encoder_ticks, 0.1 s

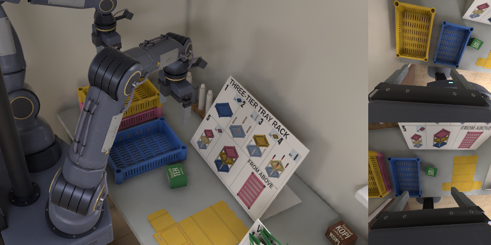R joints -39 27 -16 91 -12 72 29, 441 -69 315, 0 0 -100, 0 -100 0, 110. L joints -9 5 1 104 -20 75 15, 382 233 337, 0 0 -100, 0 -100 0, 110. Torso joints 511. Base. Camera -186 -958 1238, 45 60 -67, 82 -57 4
1600,2356,1864,3084,1917,2863,2377,110,1946,2102,2054,3234,1815,2906,2224,110,511,0,0,2048

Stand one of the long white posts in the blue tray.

1597,2352,1864,3089,1916,2862,2379,110,1945,2097,2055,3238,1815,2906,2225,110,511,34,1,2038
